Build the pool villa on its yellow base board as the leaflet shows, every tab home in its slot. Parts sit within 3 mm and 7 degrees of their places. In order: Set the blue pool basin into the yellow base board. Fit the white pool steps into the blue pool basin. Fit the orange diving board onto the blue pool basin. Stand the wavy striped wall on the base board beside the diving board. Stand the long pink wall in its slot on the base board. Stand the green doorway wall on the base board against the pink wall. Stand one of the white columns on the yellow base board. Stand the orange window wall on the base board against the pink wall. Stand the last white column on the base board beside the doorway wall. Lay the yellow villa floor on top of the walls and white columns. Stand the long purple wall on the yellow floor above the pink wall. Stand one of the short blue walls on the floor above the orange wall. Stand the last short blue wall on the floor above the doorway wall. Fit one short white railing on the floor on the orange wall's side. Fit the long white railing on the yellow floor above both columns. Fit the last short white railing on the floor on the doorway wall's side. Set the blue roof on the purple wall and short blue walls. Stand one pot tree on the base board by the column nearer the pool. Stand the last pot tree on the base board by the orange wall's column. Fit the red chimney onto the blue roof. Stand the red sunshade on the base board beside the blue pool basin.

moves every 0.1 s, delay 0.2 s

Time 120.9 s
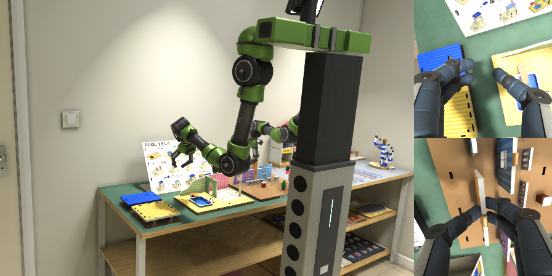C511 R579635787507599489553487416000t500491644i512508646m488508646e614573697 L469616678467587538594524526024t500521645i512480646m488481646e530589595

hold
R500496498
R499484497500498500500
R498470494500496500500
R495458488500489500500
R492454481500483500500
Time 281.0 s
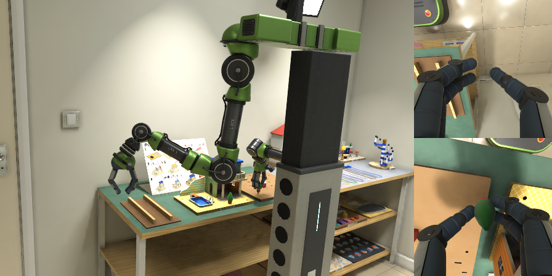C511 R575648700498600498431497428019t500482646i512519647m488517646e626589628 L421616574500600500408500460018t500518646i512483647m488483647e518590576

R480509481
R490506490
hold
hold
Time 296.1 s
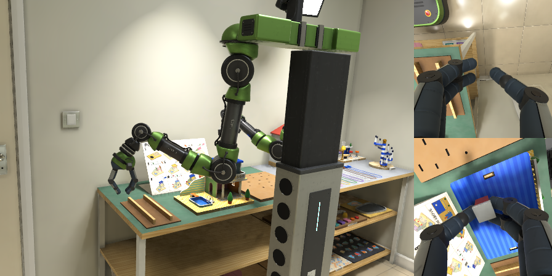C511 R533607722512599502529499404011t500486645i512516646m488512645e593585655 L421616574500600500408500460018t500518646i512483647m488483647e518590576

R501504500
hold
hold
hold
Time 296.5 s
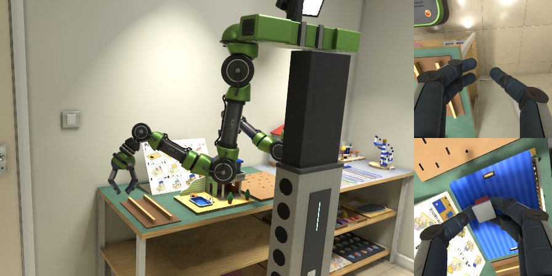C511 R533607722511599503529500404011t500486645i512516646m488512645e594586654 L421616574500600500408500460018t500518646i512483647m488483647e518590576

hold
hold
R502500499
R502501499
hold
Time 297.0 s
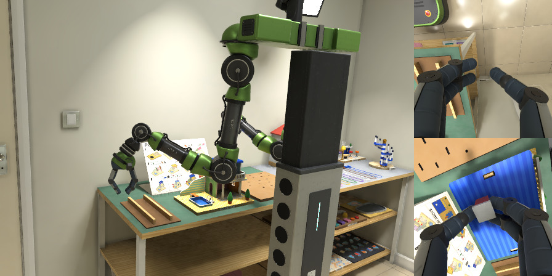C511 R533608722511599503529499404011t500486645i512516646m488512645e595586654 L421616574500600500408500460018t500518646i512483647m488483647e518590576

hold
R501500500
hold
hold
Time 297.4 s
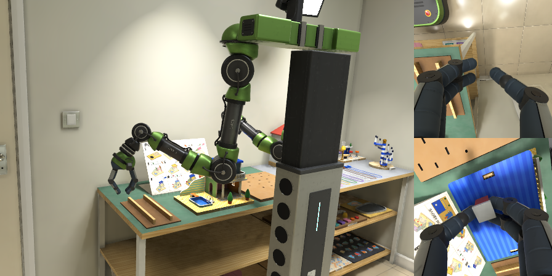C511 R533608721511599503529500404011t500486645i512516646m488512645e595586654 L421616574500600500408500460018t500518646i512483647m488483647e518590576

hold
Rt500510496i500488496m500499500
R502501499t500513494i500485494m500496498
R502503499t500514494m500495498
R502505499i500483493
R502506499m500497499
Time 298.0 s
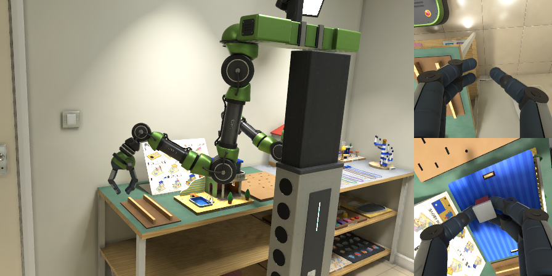C511 R533608722511599503529500404010t500487644i512516646m488511645e595586654 L421616574500600500408500460018t500518646i512483647m488483647e518590576

R502505499m500498500
hold
hold
hold
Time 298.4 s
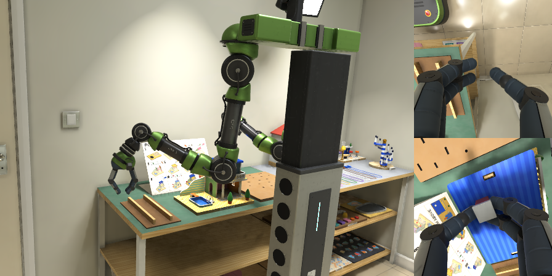C511 R533610722511599503529500404009t500487644i512516646m488510644e595586653 L421616574500600500408500460018t500518646i512483647m488483647e518590576

R501501500
R501499500t500510496i500487495
Rt500503499i500495499m500499500
Rt500499500i500501500m500501500
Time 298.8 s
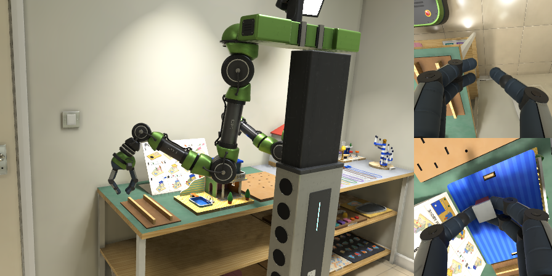C511 R533610722511599503528500404009t500487644i512516646m488509645e595586653 L421616574500600500408500460018t500518646i512483647m488483647e518590576

Rt500498500i500502500m500502500
R502499500t500497500i500503500m500504500
Rt500496500i500503500m500505500
Rt500487500i500511500m500515501
Ri500508500
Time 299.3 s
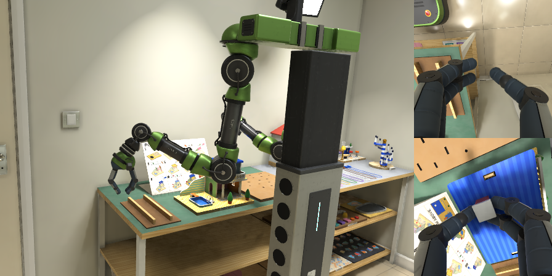C511 R533610722511599503529499404014t500484645i512519646m488511645e595586653 L421616574500600500408500460018t500518646i512483647m488483647e518590576

R501500500m500511501
Rt500497501m500506501
R501498500t500499501i500501500
R501486500
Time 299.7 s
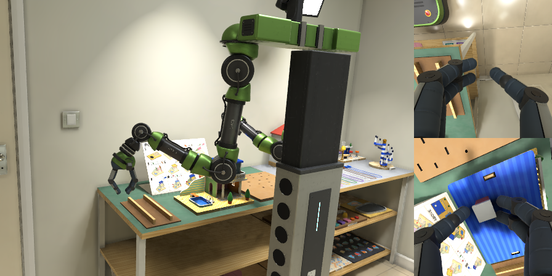C511 R533609722511599503529500404037t500472645i512527646m488525646e595586653 L421616574500600500408500460018t500518646i512483647m488483647e518590576

R502473500
R507463503500501501500
R515460507500503501500
R529470514500506501500
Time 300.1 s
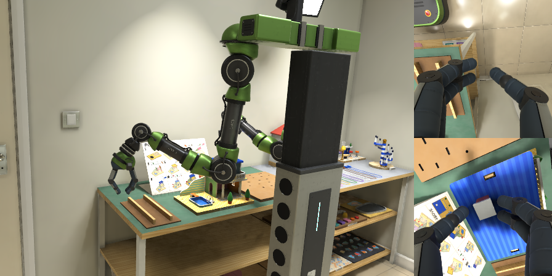C511 R533607722511599503529500404039t500471646i512528646m488527646e594586654 L421616574500600500408500460018t500518646i512483647m488483647e518590576

R543483521500509501500
R554499527499511501500
R561512531499513501500
R563520532499513501500
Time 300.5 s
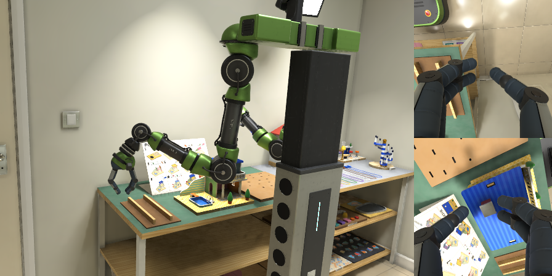C511 R539597725510600503524500403039t500471646i512528646m488528646e594585657 L421616574500600500408500460018t500518646i512483647m488483647e518590576

R564524533500514502500
R564525532500514502500
R564525532500514502500
R565525532500514502500
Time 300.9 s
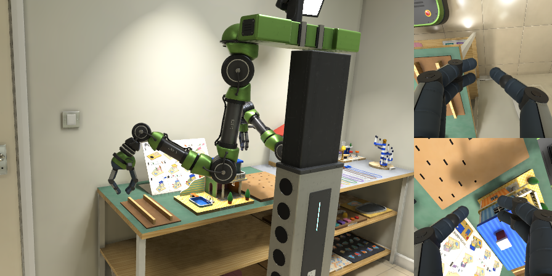C511 R558601734508600500511499401039t500471646i512528646m488528646e602587656 L421616574500600500408500460018t500518646i512483647m488483647e518590576

R564525533500514502500
R564526533500514501500
R564526532500513501500t500496500i500504500m500504500
R564526532500513501500t500488500i500512500m500513500
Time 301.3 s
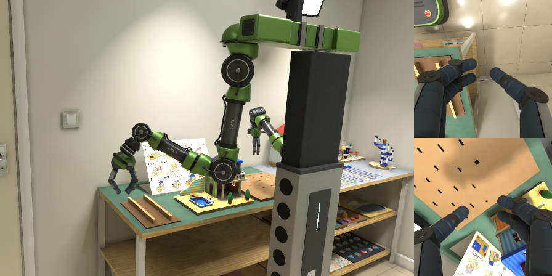C511 R577609743506600499496499400039t500471646i512528646m488528646e608588655 L421616574500600500408500460018t500518646i512483647m488483647e518590576

R564525532501513502500t500486500i500513500m500514500
R564525532501514502500i500510500
R564525532501514502500
R564525532501514501500
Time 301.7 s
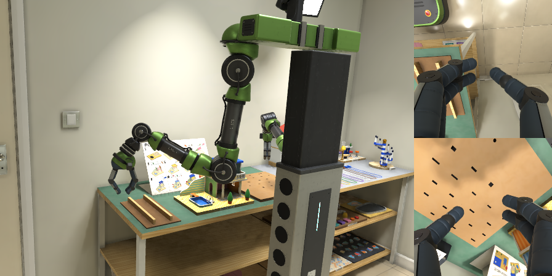C511 R597617752503600497482498402058t500462646i512537647m488537647e612588657 L421616574500600500408500460018t500518646i512483647m488483647e518590576

R564525532501514501500
R563525532501513501500
R561524531501513501500
R552524525501511501500
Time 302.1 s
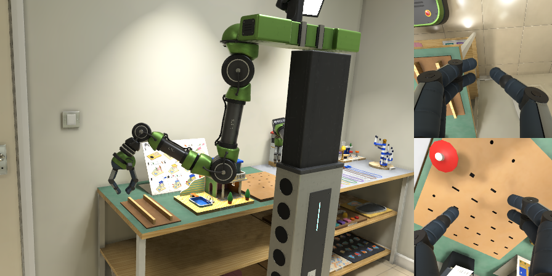C511 R616625762501600497468498405068t500457646i512541646m488542646e615587662 L421615574500600500408500460018t500518646i512483647m488483647e518590576

R540522519501509501500
R525516511
R513509505
hold
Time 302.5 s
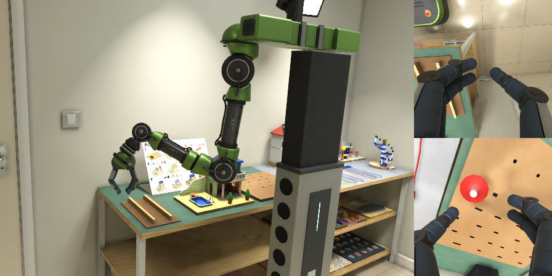C511 R633632770499600498456498410068t500457646i512541646m488542646e619584669 L421615574500600500408500460018t500518646i512483647m488483647e518590576

hold
hold
hold
hold
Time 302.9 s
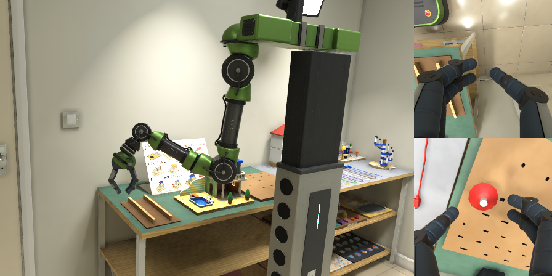C511 R636635771499600498454498411068t500457646i512541646m488542646e620584670 L421615574500600500408500460018t500518646i512483647m488483647e518590576

hold
hold
R499499499
hold
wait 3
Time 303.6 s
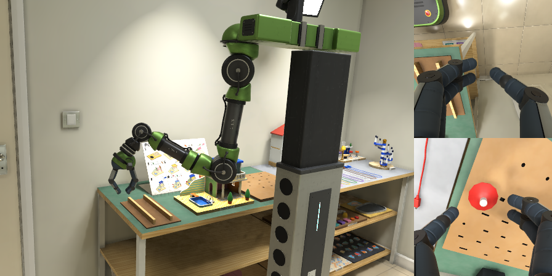C511 R636635771499600498454498411068t500457646i512541646m488542646e620584670 L421615574500600500408500460018t500518646i512483647m488483647e518590576

R501511499
R502522498
R502530498
R502530499
R501522499
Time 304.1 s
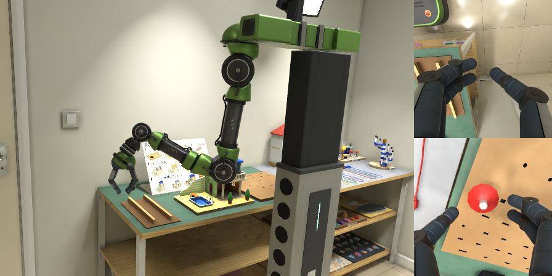C511 R636639771499600498454498411068t500457646i512541646m488542646e620584670 L421615574500600500408500460018t500518646i512483647m488483647e518590576

hold
hold
Rt500504500i500496500m500496500
Rt500512500i500488500m500488500
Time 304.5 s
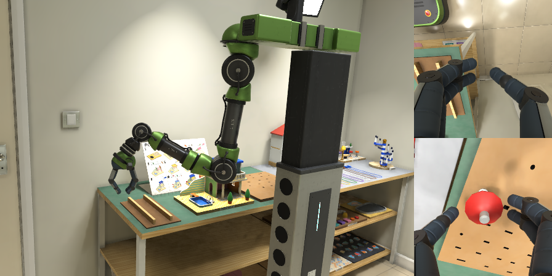C511 R636645771499600498454498411068t500457646i512541646m488542646e620584670 L421615574500600500408500460018t500518646i512483647m488483647e518590576

Ri500488500m500488500
Rt500502500i500498500m500498500
Rt500505498i500496499m500496499
Rt500509498i500493499m500494499
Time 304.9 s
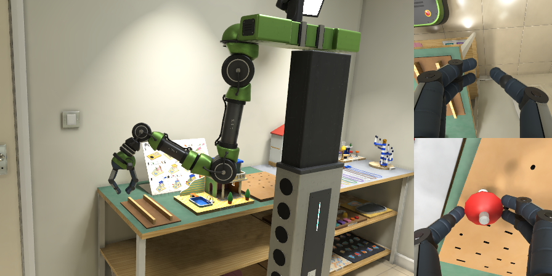C511 R636645771499600498454498411049t500466646i512532647m488532647e620584670 L421615574500600500408500460018t500518646i512483647m488483647e518590576

Rt500510498m500493499
R500496499i500492499m500493499
R501493499
R501490499
R501488499
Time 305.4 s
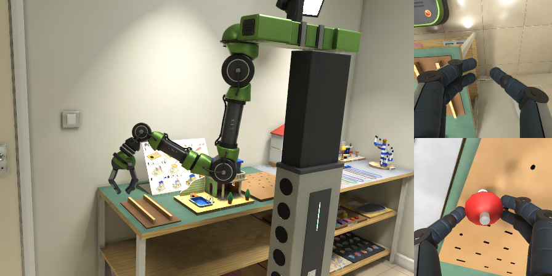C511 R636645771499600498454498411047t500468645i512532646m488532646e620584670 L421615574500600500408500460018t500518646i512483647m488483647e518590576

R500486500
R500486500
R500489499
R500493499
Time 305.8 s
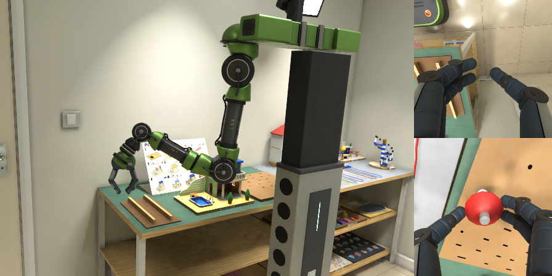C511 R636642771499600499454498411047t500468645i512532646m488531646e620584670 L421615574500600500408500460018t500518646i512483647m488483647e518590576

hold
hold
hold
R491493487500499500500
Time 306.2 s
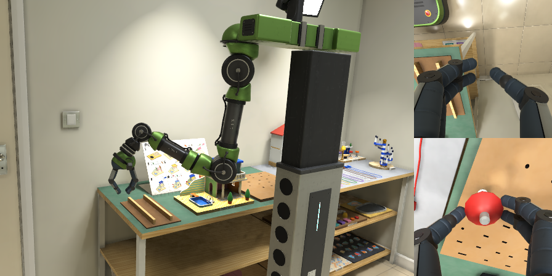C511 R636640771499600498454498411047t500468645i512532646m488531646e620584670 L421615574500600500408500460018t500518646i512483647m488483647e518590576

R480487474500497500500
R467480458500496500500
R459476449500494500500
R455474443500494500500
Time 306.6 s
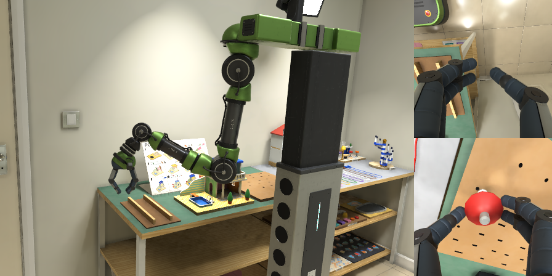C511 R633638767499600498456498410047t500468645i512532646m488531646e620585667 L421615575500600500408500460018t500518646i512483647m488483647e518590576

R453473442500493501500
R453473441499494501500
R453473441499494501500
R453473441499494500500
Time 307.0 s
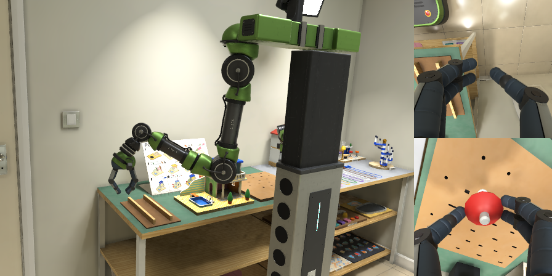C511 R619630752499600499461499408047t500468645i512532646m488531646e616589653 L421616574500600500408500460018t500518646i512483647m488483647e518590576

R453473441499493500500
R453473441499493500500
R453473441499493501500
R453473441499493501500
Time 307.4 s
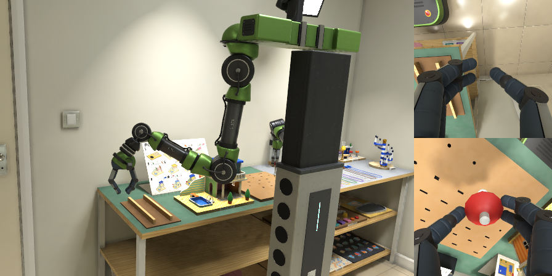C511 R603622735500600499468499405047t500468645i512532646m488531646e616590639 L421616574500600500408500460018t500518646i512483647m488483647e518590576

R452473441499493501500
R452473442499493501500
R450473444499494500500
R447473447499494500500
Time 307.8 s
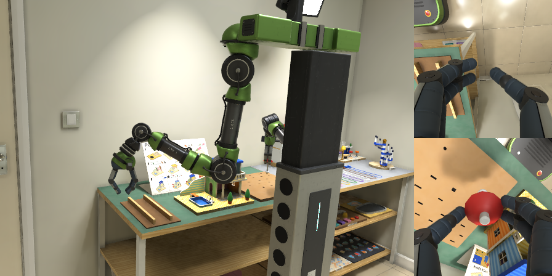C511 R588614717500600498475498403047t500468645i512532646m488531646e620590630 L421616574500600500408500460018t500518646i512483647m488483647e518590576

R443472452499494501500
R438472459499493501500
R434472465499493501500
R430472472499493501500
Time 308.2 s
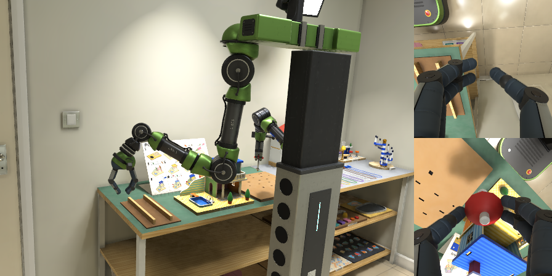C511 R571606702500600498481498402047t500468645i512532646m488531646e622590631 L421616574500600500408500460018t500518646i512483647m488483647e518590576

R428472477499493501500
R427472480500493501500
R427472482501493501500
R427472483502492502500
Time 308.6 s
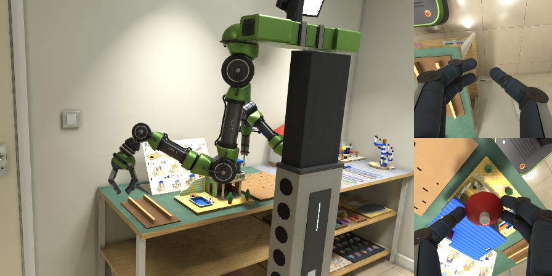C511 R550598695500600498488498401047t500468645i512532646m488531646e611590640 L421616574500600500408500460018t500518646i512483647m488483647e518590576

R428472483502491503500
R428472483502491503500
R428472483501492503500
R428472484501493502500
